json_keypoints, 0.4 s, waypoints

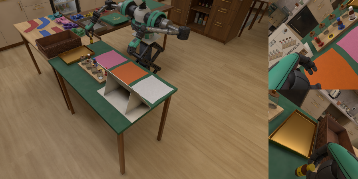R 476 -329 942, 0 0 -100, 99 -13 0, 12, tips 15 30 124, 24 57 125, 6 57 125, -10 42 57, -22 41 52. L 403 267 993, -1 1 -100, -100 1 1, 30, tips 15 -24 125, 24 -70 125, 6 -69 125, -10 -41 66, -21 -39 59. Base. Camera 1244 1250 1792, -48 -54 -69, -76 65 2
{"right": {"points": [476.2, -328.8, 1062.4, 460.5, -326.8, 942.4, 492.1, -331.0, 942.4], "thumb": [15.1, 30.3, 124.4], "index": [24.2, 57.5, 125.0], "middle": [5.6, 56.8, 125.3], "ring": [-9.6, 41.5, 56.7], "little": [-21.6, 40.9, 51.8]}, "left": {"points": [403.6, 265.5, 1112.5, 377.7, 266.9, 992.7, 427.8, 266.5, 992.3], "thumb": [15.3, -24.2, 124.7], "index": [23.7, -69.8, 125.2], "middle": [5.9, -68.9, 125.4], "ring": [-9.9, -40.6, 65.8], "little": [-21.1, -39.3, 59.3]}, "base": [0.0, 0.0, 0.000]}

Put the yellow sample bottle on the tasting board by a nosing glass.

{"right": {"points": [498.9, -256.3, 1082.4, 489.2, -256.5, 962.4, 509.2, -256.1, 962.4], "thumb": [16.0, 44.7, 120.3], "index": [23.0, 51.4, 123.0], "middle": [5.5, 49.4, 122.2], "ring": [-10.6, 43.7, 55.4], "little": [-21.4, 41.3, 51.4]}, "left": {"points": [402.9, 265.3, 1112.5, 377.2, 266.7, 992.7, 427.2, 266.1, 992.4], "thumb": [15.5, -23.7, 124.7], "ring": [-10.0, -40.6, 65.9], "little": [-21.2, -39.5, 58.4]}, "base": [0.0, -0.3, 0.000]}
